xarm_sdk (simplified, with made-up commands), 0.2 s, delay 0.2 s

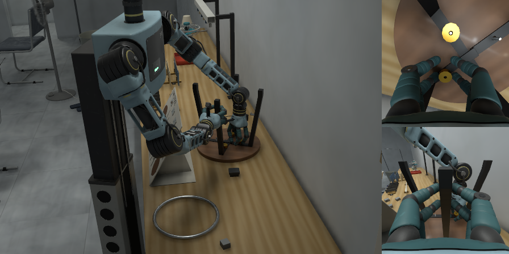R 272 281 251, 16 99 0, 99 -16 0, 15, tips 19 -15 130, 19 16 130, -19 16 130, -19 -15 130. L 340 405 46, -7 -6 -100, -66 75 0, 17, tips 19 17 131, 19 -16 131, -19 -20 132, -19 20 132. Base. Camera 531 -1342 1025, -20 87 -46, 98 20 -5
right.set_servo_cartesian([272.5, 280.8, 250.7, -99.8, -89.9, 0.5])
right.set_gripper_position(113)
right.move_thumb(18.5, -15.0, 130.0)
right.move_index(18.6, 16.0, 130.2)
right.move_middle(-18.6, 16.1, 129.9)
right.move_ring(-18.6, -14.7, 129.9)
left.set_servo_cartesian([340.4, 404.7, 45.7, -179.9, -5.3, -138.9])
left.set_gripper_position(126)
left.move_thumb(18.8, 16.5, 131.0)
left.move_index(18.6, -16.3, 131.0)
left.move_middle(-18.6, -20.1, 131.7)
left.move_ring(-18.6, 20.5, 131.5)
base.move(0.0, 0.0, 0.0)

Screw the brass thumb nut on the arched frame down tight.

right.set_servo_cartesian([271.6, 280.4, 250.7, -111.4, -90.0, 12.1])
right.set_gripper_position(1)
right.move_thumb(18.5, -7.7, 127.6)
right.move_index(18.6, -0.8, 123.3)
right.move_middle(-18.6, -0.6, 122.9)
right.move_ring(-18.6, 0.9, 123.0)
left.set_servo_cartesian([335.7, 417.3, 45.8, -179.8, -5.5, -182.3])
left.set_gripper_position(0)
left.move_thumb(18.8, 6.5, 126.4)
left.move_index(18.6, 0.9, 123.8)
left.move_middle(-18.6, 0.4, 123.5)
left.move_ring(-18.6, -0.7, 123.3)
base.move(0.0, 0.1, 0.0)
